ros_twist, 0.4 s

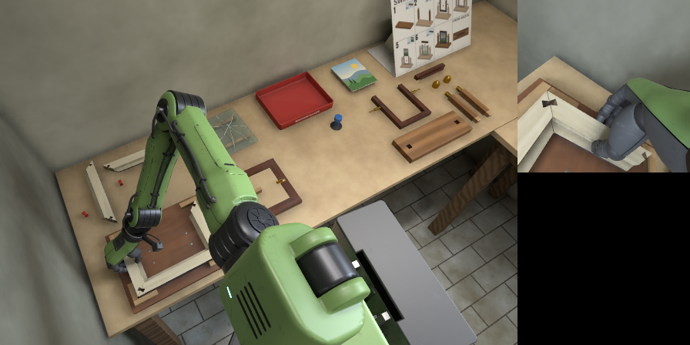R 339 -407 856, -3 0 -100, 100 7 -3, 23, tips 14 26 125, 24 63 126, 6 64 125, -10 43 56. Base. Camera 156 83 1922, -22 -50 -84, -92 39 1

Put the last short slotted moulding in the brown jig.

twist: {linear: {x: 0.000, y: 0.000, z: 0.000}, angular: {x: 0.00, y: 0.00, z: 0.00}}
gripper: {position: 0.031}
thumb: {thumb_x: -0.003, thumb_y: -0.039, thumb_z: 0.006}
index: {index_x: 0.003, index_y: 0.024, index_z: 0.003}
middle: {middle_x: 0.000, middle_y: 0.021, middle_z: 0.003}
ring: {ring_x: 0.000, ring_y: 0.000, ring_z: 0.000}
cmd_vel: {linear: {x: 0.000, y: 0.000}, angular: {z: 0.000}}
